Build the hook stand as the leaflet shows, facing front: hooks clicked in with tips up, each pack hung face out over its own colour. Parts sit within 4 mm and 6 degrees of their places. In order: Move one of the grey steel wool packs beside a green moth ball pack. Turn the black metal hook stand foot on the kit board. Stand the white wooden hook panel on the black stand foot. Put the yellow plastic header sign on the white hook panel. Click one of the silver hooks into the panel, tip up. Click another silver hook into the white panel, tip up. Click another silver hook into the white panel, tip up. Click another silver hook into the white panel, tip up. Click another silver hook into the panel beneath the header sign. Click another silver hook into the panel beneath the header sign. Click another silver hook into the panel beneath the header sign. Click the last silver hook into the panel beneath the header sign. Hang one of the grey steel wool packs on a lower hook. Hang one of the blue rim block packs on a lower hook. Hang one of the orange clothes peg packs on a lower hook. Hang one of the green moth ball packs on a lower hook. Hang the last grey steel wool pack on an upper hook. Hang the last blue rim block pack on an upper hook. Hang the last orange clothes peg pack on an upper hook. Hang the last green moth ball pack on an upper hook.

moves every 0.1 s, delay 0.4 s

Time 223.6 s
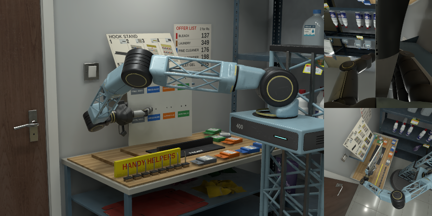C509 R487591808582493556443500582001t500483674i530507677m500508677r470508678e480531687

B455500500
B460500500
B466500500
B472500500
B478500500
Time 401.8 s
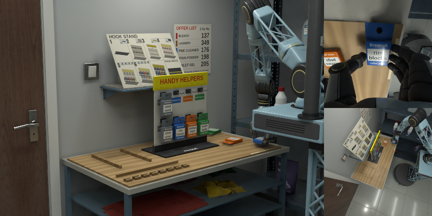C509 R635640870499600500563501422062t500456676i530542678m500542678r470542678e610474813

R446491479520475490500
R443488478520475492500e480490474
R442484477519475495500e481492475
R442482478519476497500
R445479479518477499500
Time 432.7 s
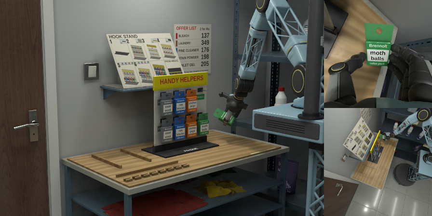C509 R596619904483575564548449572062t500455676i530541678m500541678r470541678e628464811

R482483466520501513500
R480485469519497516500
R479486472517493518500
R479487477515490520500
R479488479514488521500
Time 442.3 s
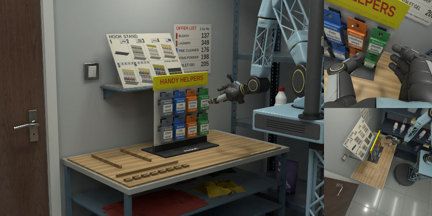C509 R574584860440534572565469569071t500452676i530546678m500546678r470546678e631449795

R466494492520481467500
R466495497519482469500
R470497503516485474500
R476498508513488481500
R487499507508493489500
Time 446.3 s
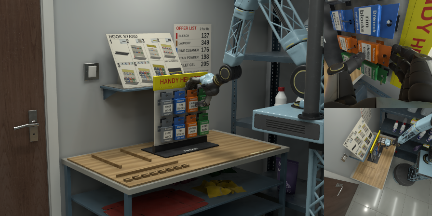C509 R545582860445550567469413539071t500452676i530546678m500546678r470546678e606442772

R517491479
R522490473
R526490469
R525490470
R521492475
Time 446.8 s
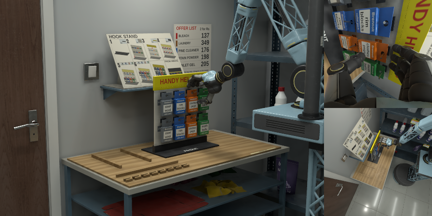C509 R548578856445550567469413539071t500452676i530546678m500546678r470546678e609439768

R512495485500499500500
hold
hold
hold
hold
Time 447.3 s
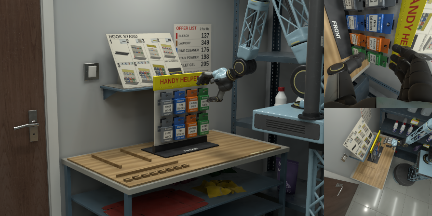C509 R560573842445549567469413538071t500452676i530546678m500546678r470546678e618432758

hold
hold
hold
hold
hold
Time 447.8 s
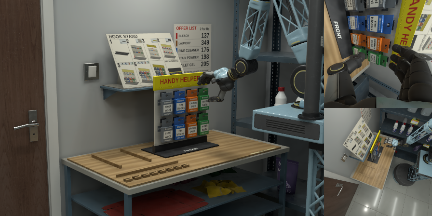C509 R560573842444549567469413538071t500452676i530546678m500546678r470546678e619431757

hold
hold
hold
hold
hold
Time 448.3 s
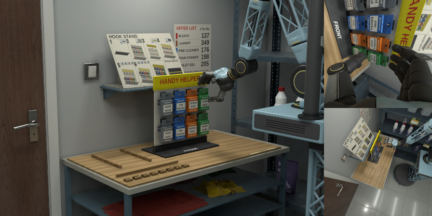C509 R560573842444549567469413538071t500452676i530546678m500546678r470546678e619431757

hold
hold
hold
hold
hold
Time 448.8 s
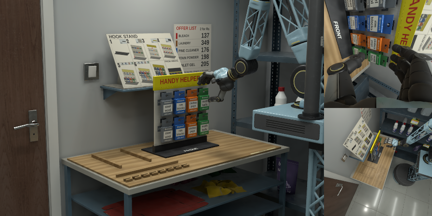C509 R560573842444549567469413538071t500452676i530546678m500546678r470546678e619431757

done
